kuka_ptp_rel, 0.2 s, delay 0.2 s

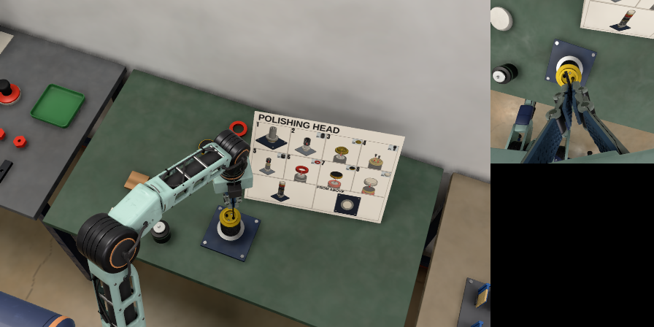R joints -26 21 -54 98 18 71 125, 469 -128 222, 0 0 -100, 39 -92 0, 3. Torso joints 304. Base. Camera -153 -289 1614, 47 10 -88, 20 -98 0

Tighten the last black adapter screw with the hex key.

PTP_REL {A1 -0.47, A2 0.72, A3 -0.95, A4 -0.36, A5 0.56, A6 0.63, A7 4.83}
GRIP(0.0)
